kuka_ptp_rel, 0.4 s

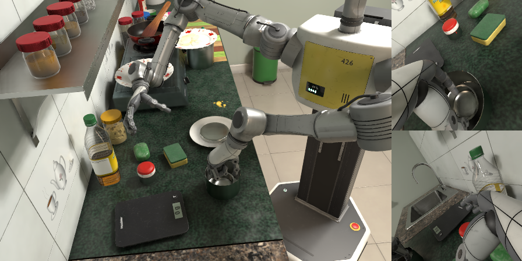R joints 71 104 -110 104 28 39 121, 549 -441 171, 3 88 -47, 100 -4 0, 104, tips 7 -29 125, 25 131 123, 6 131 124, -11 132 119. L joints 100 24 -102 112 61 -52 80, 519 -147 59, -14 13 -98, -73 66 19, 30, tips 13 -19 134, 16 -83 135, 7 -47 81, -10 -44 71. Torso joints 701. Camera 1100 316 843, -55 -55 -62, -66 75 -8

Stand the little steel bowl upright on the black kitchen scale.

R: GRIP(103.6)
L: PTP_REL {A1 -2.36, A2 -0.71, A3 -0.88, A4 -0.77, A5 -3.14, A6 0.13, A7 0.85}
L: GRIP(25.2)
L: SET_thumb({thumb_x 0.9, thumb_y -4.5, thumb_z 0.2})
L: SET_index({index_x 0.0, index_y 4.3, index_z -0.1})
